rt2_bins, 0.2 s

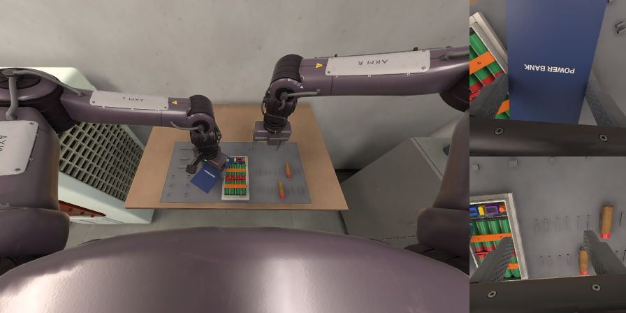R 461 -120 142, 0 0 -100, -1 -100 0, 80. L 412 87 68, 0 1 -100, 56 83 0, 87. Base. Head 0 58. Camera 126 0 624, 53 0 -85, 0 -100 0

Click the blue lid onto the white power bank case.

0 121 99 137 128 128 128 69 125 92 128 129 128 184 61 128 128 128 128 128
